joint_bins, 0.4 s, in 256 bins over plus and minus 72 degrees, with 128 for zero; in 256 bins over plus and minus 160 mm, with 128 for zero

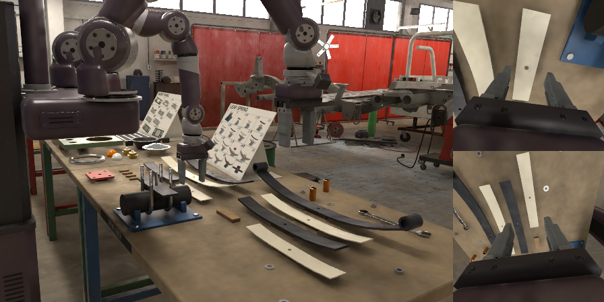R joints 29 28 16 99 1 36 -120, 413 -386 275, 1 0 -100, -100 -1 -1, 58. L joints -12 55 26 93 -2 7 103, 408 116 59, -1 1 -100, -100 1 1, 63. Torso joints 864. Base. Camera -170 -1038 425, 51 83 -20, 85 -52 2

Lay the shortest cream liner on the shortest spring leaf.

128 128 128 128 128 128 128 157 128 138 128 120 132 125 124 155 128 128 128 128
